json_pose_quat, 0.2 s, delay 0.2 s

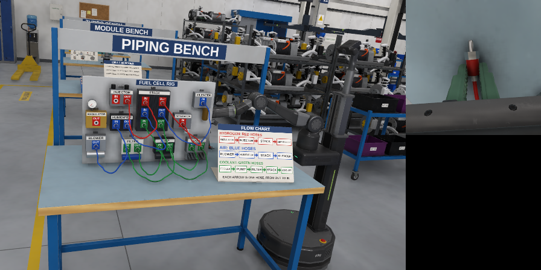R 758 -77 15, -27 18 -94, 56 83 0, 16. Base. Camera 1552 1924 753, -34 -89 -30, -94 32 11
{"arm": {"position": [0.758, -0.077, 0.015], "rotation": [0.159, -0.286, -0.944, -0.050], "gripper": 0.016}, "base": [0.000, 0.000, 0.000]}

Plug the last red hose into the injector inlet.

{"arm": {"position": [0.753, -0.077, 0.017], "rotation": [0.160, -0.280, -0.945, -0.049], "gripper": 0.000}}
